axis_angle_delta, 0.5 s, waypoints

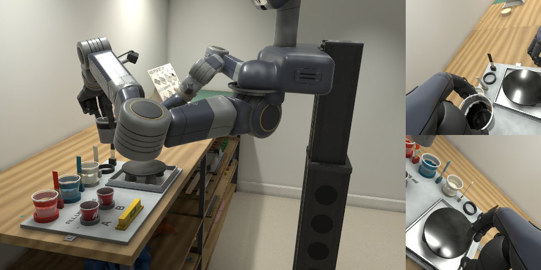R 396 -78 172, 0 0 -100, 99 11 0, 33, tips 15 23 125, 24 71 126, 7 70 125, -10 40 66, -21 39 59. L 497 133 256, -16 -16 -97, -73 68 1, 51, tips 15 -13 124, 23 -79 125, 6 -79 125, -11 -43 56, -22 -42 51. Base. Camera 6 1075 538, 21 -93 -29, -97 -23 4

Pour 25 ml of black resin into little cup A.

right position: 0.0 0.0 0.0; gripper: 3.3; thumb: 0.0 0.0 0.0; index: 0.0 0.0 0.0; middle: 0.0 0.0 0.0; ring: 0.0 0.0 0.0; little: 0.0 0.0 0.0
left position: 4.0 -11.5 -3.1; rotation: -0.09 -0.02 1.00 4.0; gripper: 3.6; thumb: 0.0 -1.1 -0.1; index: 0.0 0.5 0.0; middle: 0.0 0.6 -0.1; ring: 0.0 0.0 0.0; little: 0.1 0.1 0.1
base: 0.0 0.0 0.0
